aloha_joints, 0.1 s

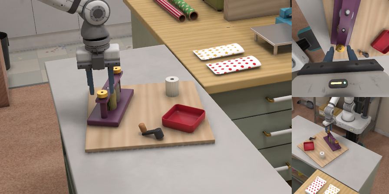R joints -4 14 108 0 58 108, 526 33 120, 1 0 -100, 97 -24 1, 42. Torso joints 416. Camera 299 -1129 708, 26 85 -47, 95 -31 -4
[-0.069, 0.238, 1.888, 0.001, 1.007, 1.884, 0.38, 0.416]

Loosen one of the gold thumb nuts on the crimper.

[-0.069, 0.249, 1.903, 0.001, 0.980, 1.880, 0.38, 0.416]
